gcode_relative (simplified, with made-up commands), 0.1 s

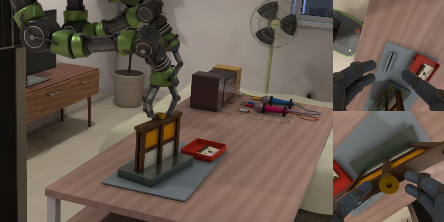R 642 -39 205, -1 -2 -100, -46 -89 3, 50, tips 0 -34 145, 12 33 147, -12 33 147. L 500 240 259, 0 0 -100, 93 38 0, 40, tips 0 29 146, 12 -28 147, -12 -28 146. Base. Camera 1440 -1504 700, -45 85 -28, 87 48 6

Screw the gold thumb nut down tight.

T1 G91 G1 X0.1 Y-1.4 Z7.7 A0.0 B0.0 C0.3 S50.1
T2 G91 G1 X0.0 Y0.0 Z0.0 A0.0 B0.0 C0.0 S39.1
